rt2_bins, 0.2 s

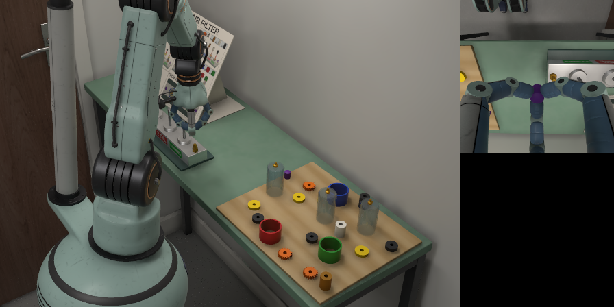R 273 237 991, -1 -2 -100, 50 87 -2, 11, tips 0 -14 131, 12 6 132, -12 6 132. Base. Camera -465 -1045 1991, 45 67 -59, 83 -56 -1

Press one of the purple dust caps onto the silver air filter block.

0 132 167 128 128 127 128 255 128 128 128 128 128 128 128 128 128 128 128 128
